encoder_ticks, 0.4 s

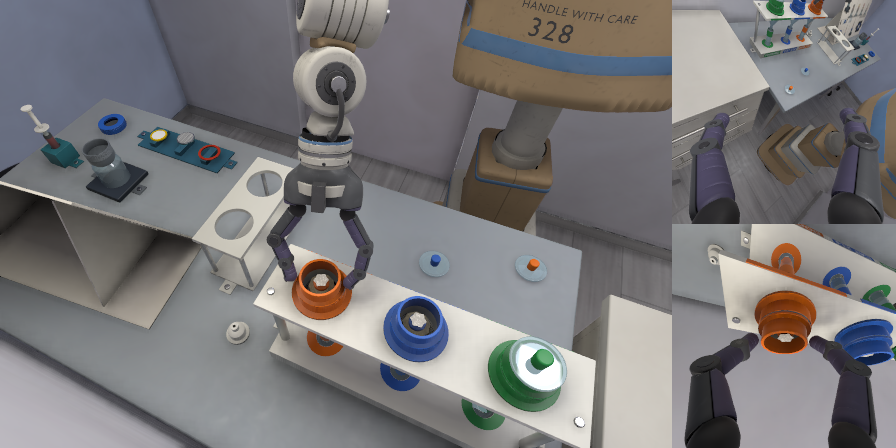R joints 108 29 -107 55 -65 8 22, 625 -331 241, 49 7 -87, -13 99 0, 60, tips 0 -38 146, 0 38 146. L joints 40 135 -42 132 -7 51 -153, 273 339 358, 40 -68 -61, -63 -69 36, 126, tips 0 75 146, 0 -74 147. Torso joints 642. Base. Camera 859 -237 688, -57 -17 -80, -27 96 -2
3282,2380,835,2672,1314,2135,2297,60,0,-38,146,0,38,146,2503,3583,1566,3544,1965,2623,312,126,0,75,146,0,-74,147,642,0,0,2048

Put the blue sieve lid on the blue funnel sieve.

3310,2378,803,2686,1319,2159,2317,68,0,-42,146,0,42,146,2505,3584,1568,3543,1966,2625,315,126,0,75,146,0,-74,147,640,0,0,2048
